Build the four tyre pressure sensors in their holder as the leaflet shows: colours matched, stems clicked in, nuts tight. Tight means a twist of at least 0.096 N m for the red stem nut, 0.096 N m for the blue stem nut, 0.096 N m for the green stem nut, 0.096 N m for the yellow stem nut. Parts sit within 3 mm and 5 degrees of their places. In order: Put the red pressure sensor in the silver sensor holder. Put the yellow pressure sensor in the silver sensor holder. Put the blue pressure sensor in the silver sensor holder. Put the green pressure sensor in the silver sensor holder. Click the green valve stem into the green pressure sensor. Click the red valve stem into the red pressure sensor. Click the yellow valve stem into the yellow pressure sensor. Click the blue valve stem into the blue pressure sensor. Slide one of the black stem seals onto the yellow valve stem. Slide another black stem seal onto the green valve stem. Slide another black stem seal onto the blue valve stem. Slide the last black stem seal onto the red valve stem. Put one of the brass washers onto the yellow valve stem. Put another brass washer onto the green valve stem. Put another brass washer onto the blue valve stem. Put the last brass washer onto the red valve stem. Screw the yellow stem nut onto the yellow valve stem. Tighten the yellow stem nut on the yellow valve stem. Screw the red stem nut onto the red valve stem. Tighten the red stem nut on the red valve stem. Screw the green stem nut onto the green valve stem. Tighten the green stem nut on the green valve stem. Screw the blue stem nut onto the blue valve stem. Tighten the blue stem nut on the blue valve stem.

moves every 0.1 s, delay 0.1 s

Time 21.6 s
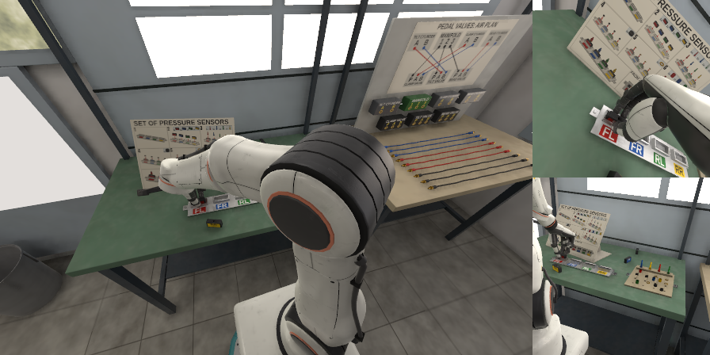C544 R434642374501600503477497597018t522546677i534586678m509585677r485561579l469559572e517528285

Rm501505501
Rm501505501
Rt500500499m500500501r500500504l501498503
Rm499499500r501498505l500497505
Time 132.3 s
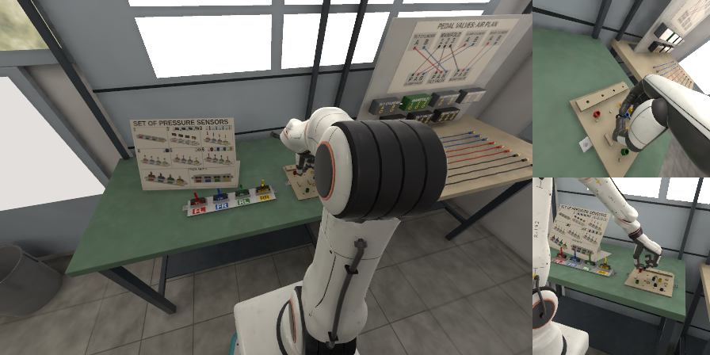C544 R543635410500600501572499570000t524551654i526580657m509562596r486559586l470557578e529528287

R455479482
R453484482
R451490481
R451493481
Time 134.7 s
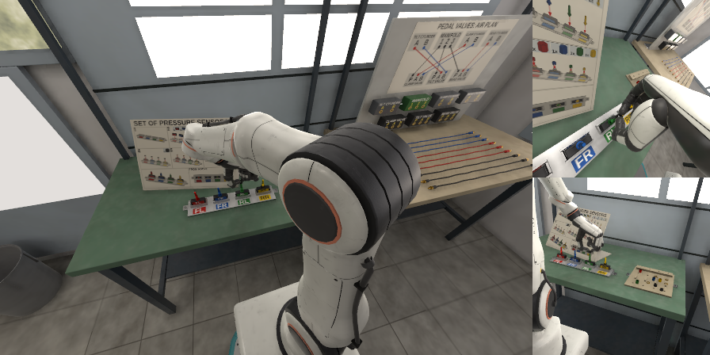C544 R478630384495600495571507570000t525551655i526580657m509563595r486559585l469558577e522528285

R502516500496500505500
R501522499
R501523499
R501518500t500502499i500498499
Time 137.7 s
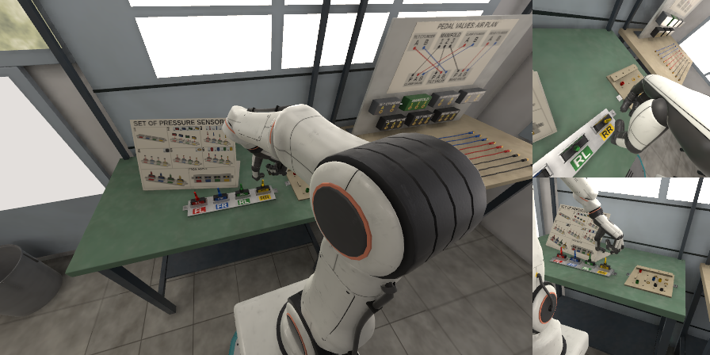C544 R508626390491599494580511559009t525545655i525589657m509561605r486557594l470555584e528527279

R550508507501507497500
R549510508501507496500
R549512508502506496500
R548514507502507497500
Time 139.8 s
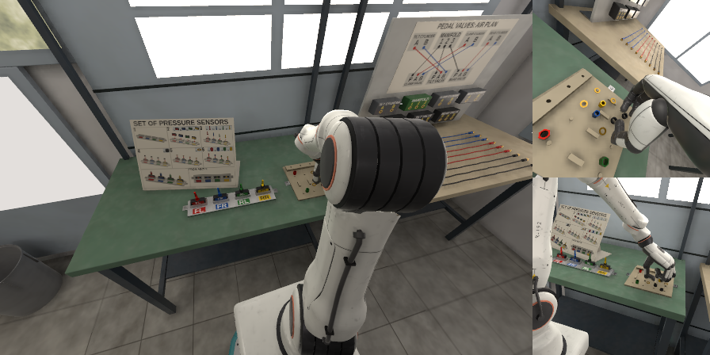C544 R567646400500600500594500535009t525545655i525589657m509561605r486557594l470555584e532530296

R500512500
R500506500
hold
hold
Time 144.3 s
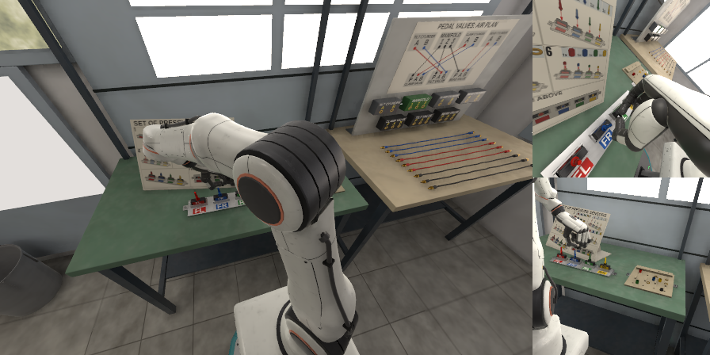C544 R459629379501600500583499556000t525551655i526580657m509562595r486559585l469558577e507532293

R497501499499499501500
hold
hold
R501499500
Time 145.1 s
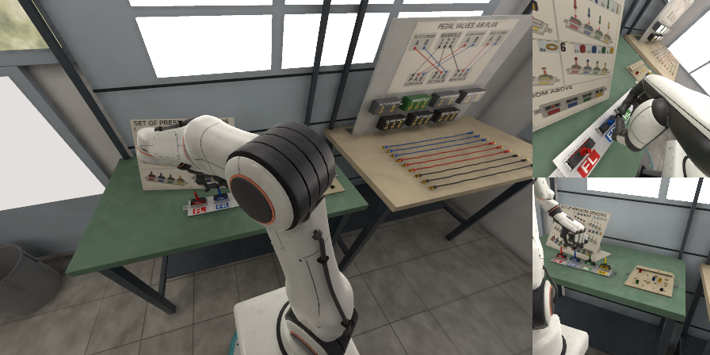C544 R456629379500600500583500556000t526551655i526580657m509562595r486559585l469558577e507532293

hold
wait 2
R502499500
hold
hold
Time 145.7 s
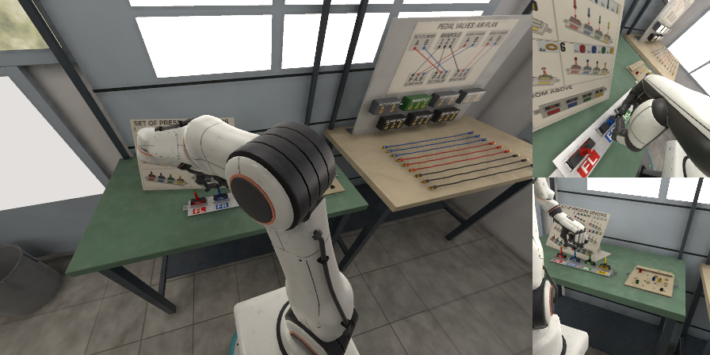C544 R457629379500600500583500556000t526551655i526580657m509562595r486559585l469558577e507532293

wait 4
R501500499503500500500
R501502498505500500500
R502507497505500500500
R502513498504500499500
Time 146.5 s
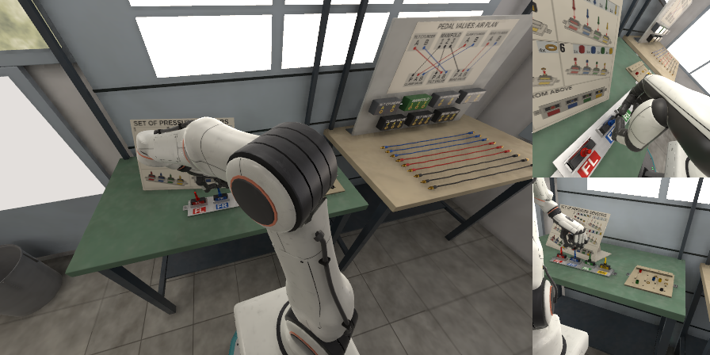C544 R456630379500600504583497556000t526551655i526580657m509562595r486559585l469558577e507532292

R501518499
R501523499
R501519500
R502515499t500502500i500498499
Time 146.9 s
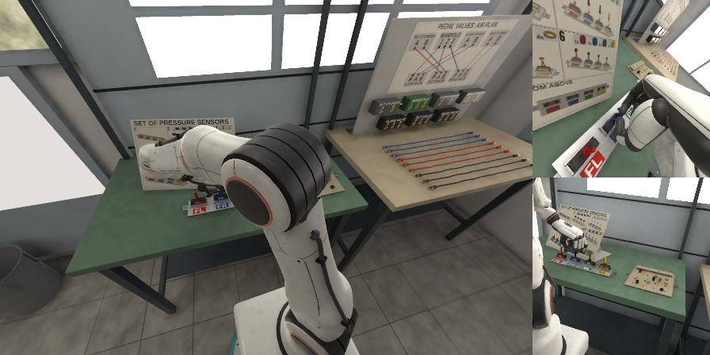C544 R456637379501600507583495556000t525551653i526581657m509562595r486559585l469558577e505533294

R503514500t500501502i500498500
Rt500499502i500499500
Rt500498502i500499500
R501500500t500498500i500501499
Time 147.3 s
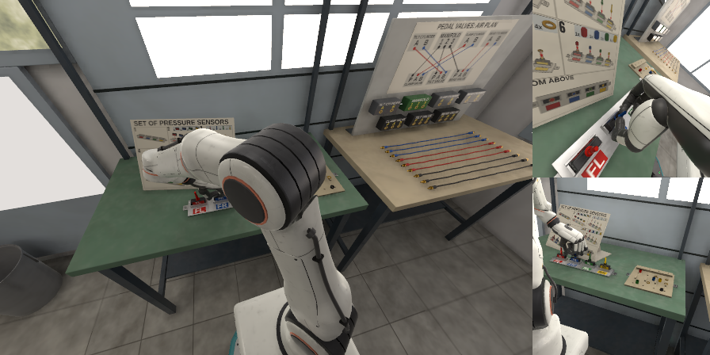C544 R457641379501600507583495556001t525550654i525582658m509562595r486559585l469558577e504533294

Rt500497500i500502499
Rt500494501i500507499m500500502r500500501l500500501
Rm500500503r500500503l501498503
Rt499498501i499504500m499499507l501498504
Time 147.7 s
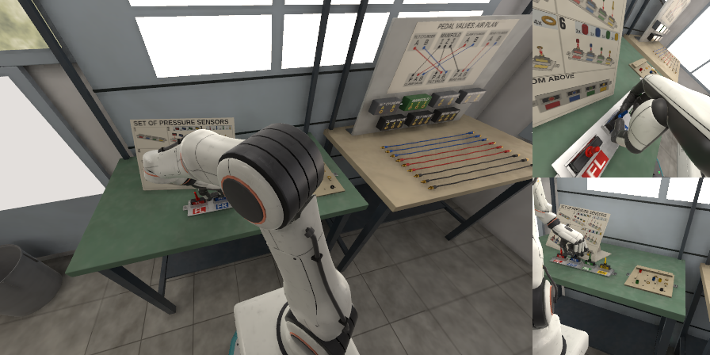C544 R457641379501600507583495556008t525545654i525586657m509562596r486559586l469558578e504533294

Rm499499507r500500503l501498504
Rm500500506r500500503
Rr500500503l500500503
Rm500501502r500500503
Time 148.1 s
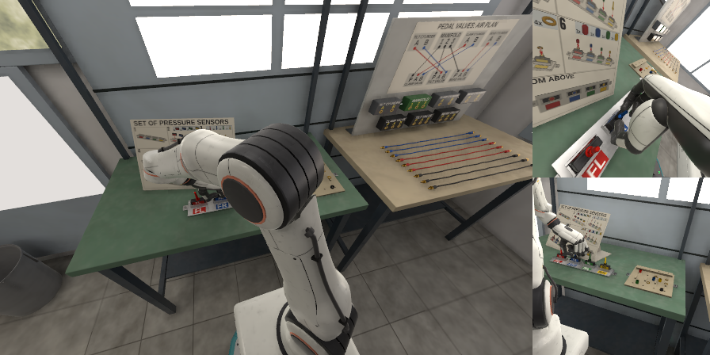C544 R457641379501600507583495556010t524544655i525589657m509561604r486559590l470555582e504533294

Rr500499502
Rr500499502
R501498499
R501489499r500499501
R502478500
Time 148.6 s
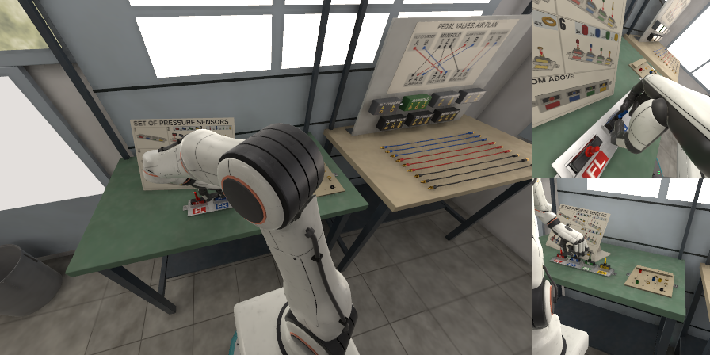C544 R457639378502600507583495556010t524545655i525589657m509562605r486558593l469556584e505533294

R509467501500497501500
R519463502500493500500
R533466505499488500500
R545474507499485500500
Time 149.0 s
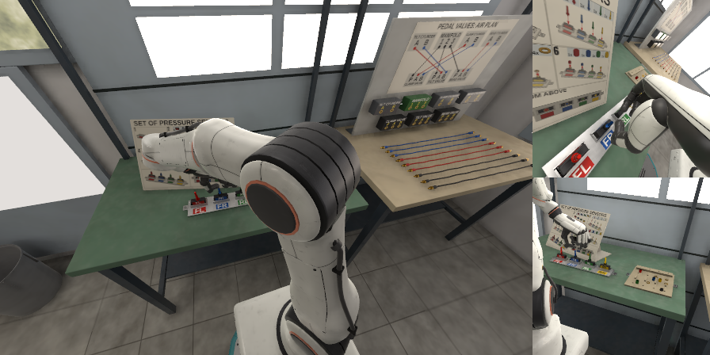C544 R464625380500600506576496565010t524545655i525589657m509562605r486557594l469556584e516529286

R552482508500484500500
R554486508500484500500
R554489508500484499500
R555492508500484499500
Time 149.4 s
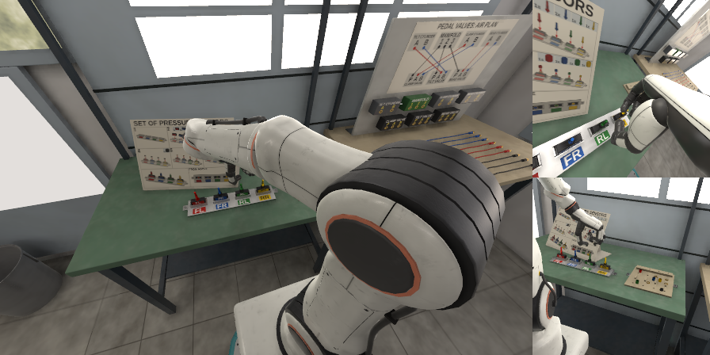C544 R487619384498600504557497582010t524545655i525589657m509562605r486557594l469556584e532527271

R555496508500485499500
R556499508500485499500
R555502508501484499500
R554505508501484499500
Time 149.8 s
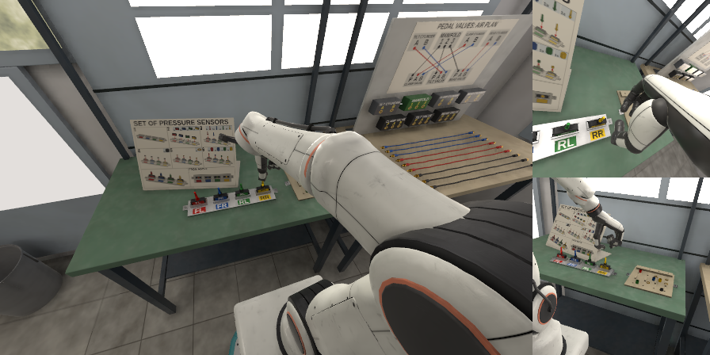C544 R510618387498600502535499594010t524545655i525589657m509562605r486557594l469556584e535528258

R548507507501487499500
R543507507501489499500
R539508506500489499500
R537509506500490499500
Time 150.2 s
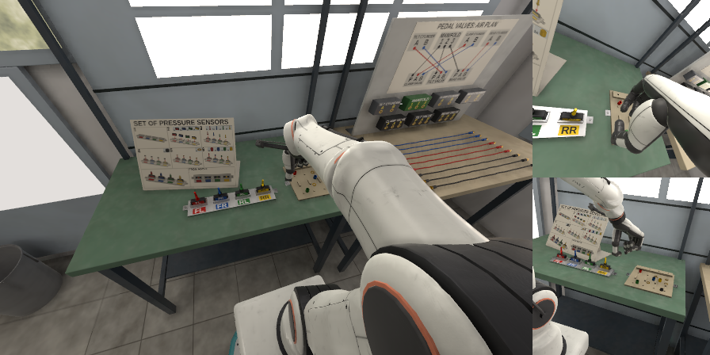C544 R529622390498600501516499599010t524545655i525589657m509562605r486557594l469556584e531528257

R536509506501490499500
R536510505501490499500
R536512505500490499500
R536513505500490499500
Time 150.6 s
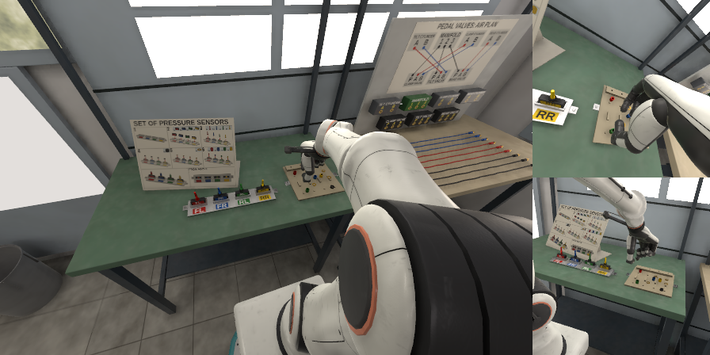C544 R544626393498600501500499600010t524545655i525589657m509562605r486557594l469556584e529527265

R536514505501489499500
R539517505501487498500
R542520506500486498500
R543522507499486499500
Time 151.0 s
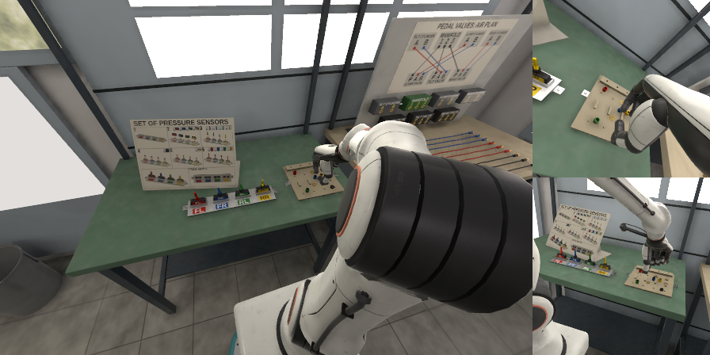C544 R561634395499600501480499598010t524545655i525589657m509562605r486557594l469556584e533527279

R542524506500486499500
R535521504500488499500
R525515503500492499500
R512507502500496499500
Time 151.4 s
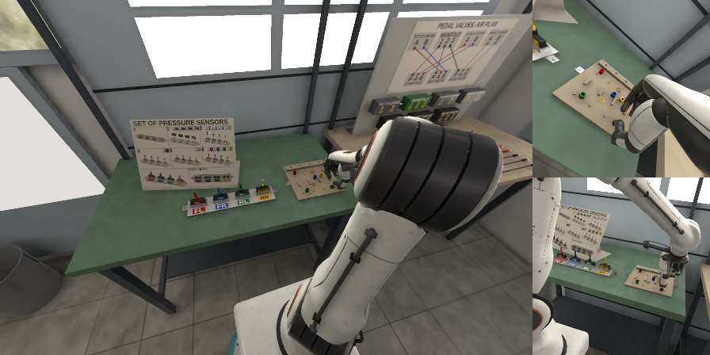C544 R576642398499600500463500593010t524545655i525589657m509562605r486557594l469556584e543530293

R503502500
hold
hold
hold
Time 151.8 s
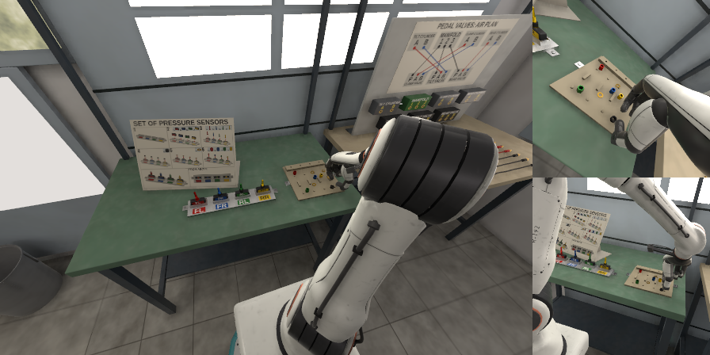C544 R577643398500600500462500593010t524545655i525589657m509562605r486557594l469556584e544530294

hold
hold
R498500499
hold
hold
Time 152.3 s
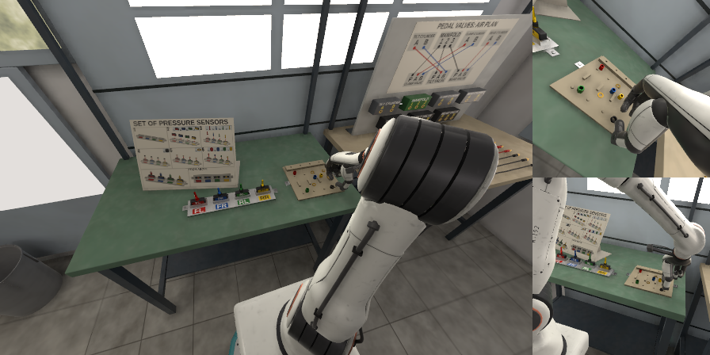C544 R576643398500600500462500593010t524545655i525589657m509562605r486557594l469556584e544530293

hold
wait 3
R499507500
R498515501
R498517501
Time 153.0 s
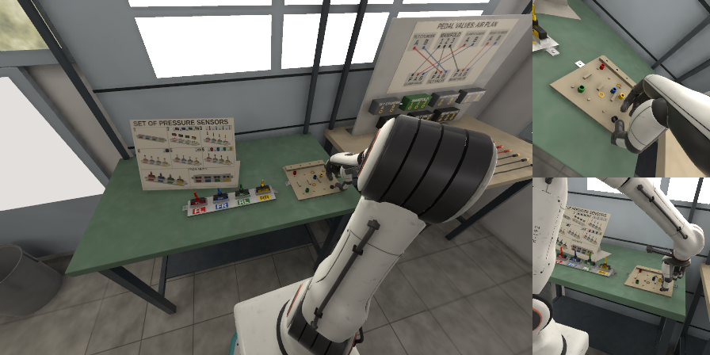C544 R576647398500600500462500593010t524545655i525589657m509562605r486557594l469556584e545531295

R499512500
R499506499
R500502499
hold
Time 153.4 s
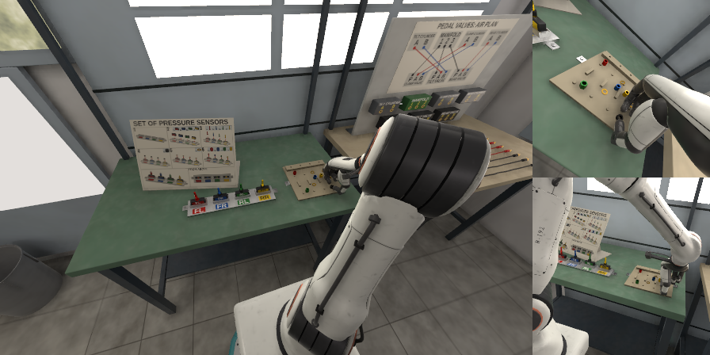C544 R576650398500600500462500593010t524545655i525589657m509562605r486557594l469556584e546531296

Rt500503500i500497500
Rt500505500i501495500
Ri501495500
Rt500503500i501494500
Rt500503500i500494500
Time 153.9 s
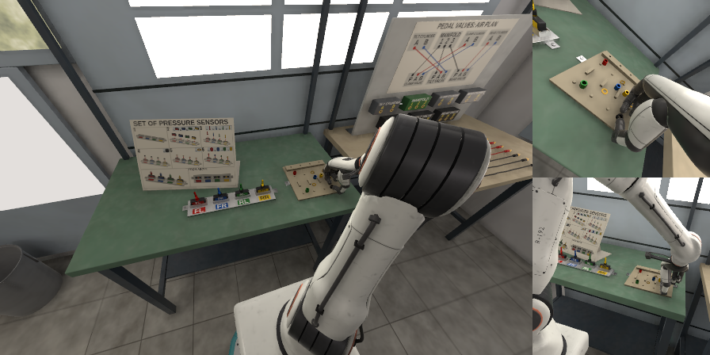C544 R576650398500600500462500593003t524549655i526585657m509562605r486557594l469556584e546531296

Ri500494500
Rt500499499i500498499
Rt501501498i501498498m500500497r500501497l501500498
Rm500500495r500500496l501501496
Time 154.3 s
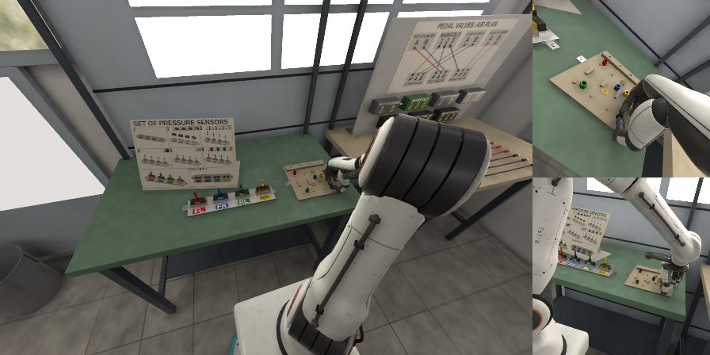C544 R576650398500600500462500593001t524549655i526581657m509562605r486557594l469556584e546531296

Rt500504499i500496499r500500496
Ri500497499m500500495r500500496l500501496
Rm500500496r500501496l500501497
Rm500500496
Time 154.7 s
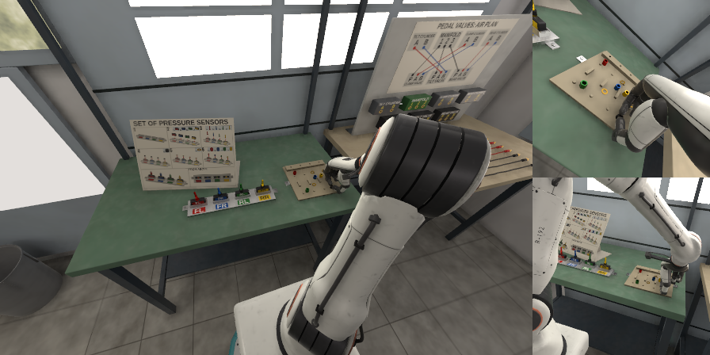C544 R576650398500600500462500593000t524550654i526580657m509562599r486557588l470557579e546531296

Rr499501497l500500498
R499496499
R499491499
R498485500
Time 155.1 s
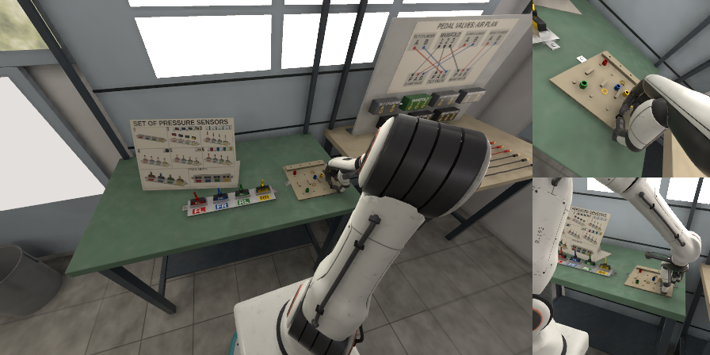C544 R576649398500600500462500593000t524550655i526580657m509562596r486558585l469557577e545531295

R495479499
R484472497
R472469495
R462472493
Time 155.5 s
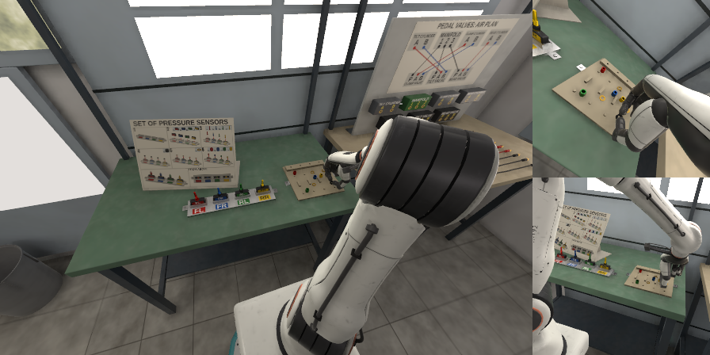C544 R571639397500600500463500593000t524550655i526580656m509562596r486558585l469557577e539528288

R456475492
R453479492
R452482492
R451485492500499501500
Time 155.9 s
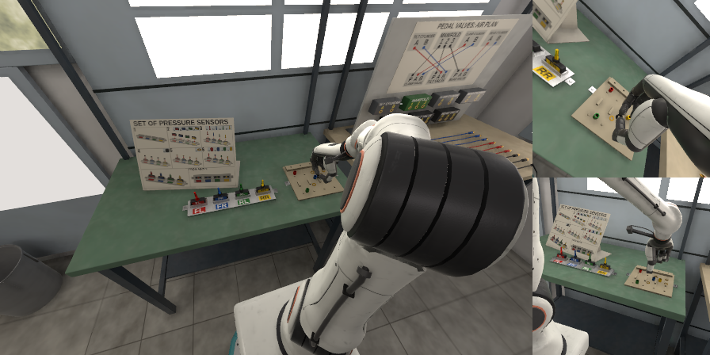C544 R552629394501600500463500593000t524550655i526580656m509562596r486558585l469557577e532527275

R451487492
R450489492
R450490492
R450492491
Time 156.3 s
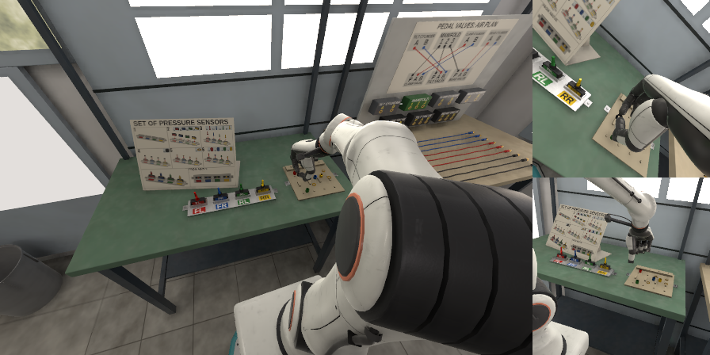C544 R530624391501600500462500593000t524550655i526580656m509562596r486558585l469557577e529527265

R449493491
R450494491
R450496491
R449497492
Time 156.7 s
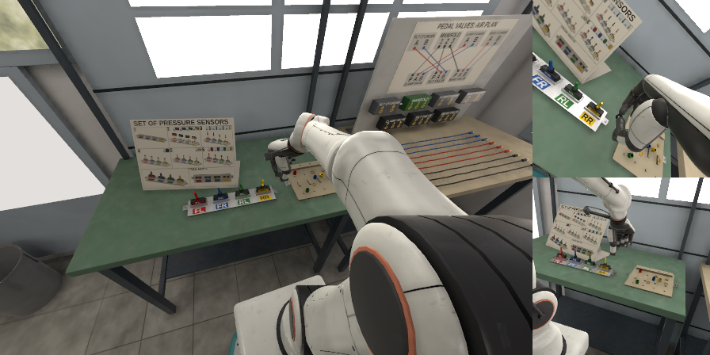C544 R508621387501600500462500593000t524550655i526580656m509562596r486558585l469557577e532528259

R449498492
R449499491
R449501491
R449503491
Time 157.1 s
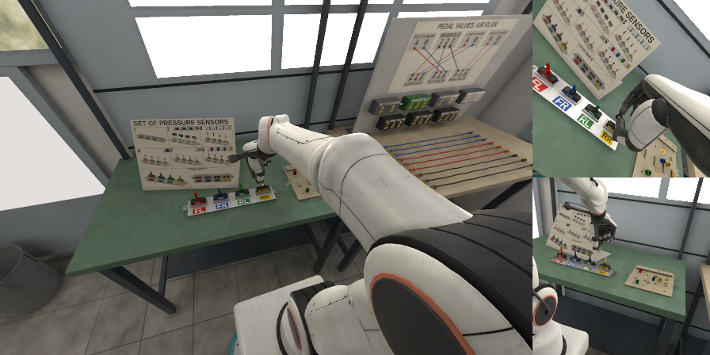C544 R486621383502600500462500593000t524550655i526580656m509562596r486558585l469557577e535527262

R449504491
R450505491
R450505491
R451507491
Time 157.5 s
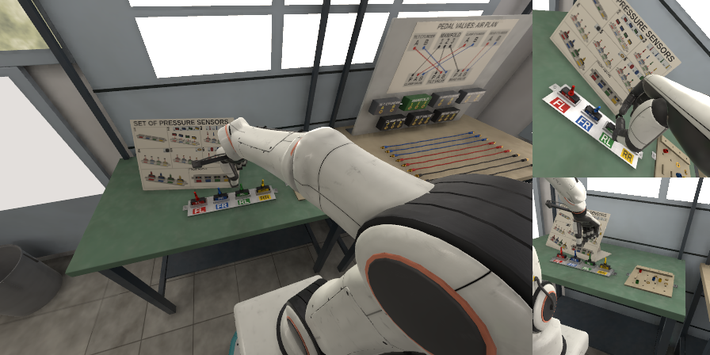C544 R464623379502600500462500593000t524550655i526580656m509562596r486558585l469557577e533527269

R451509492
R453510492500499502500
R457510492
R467508494
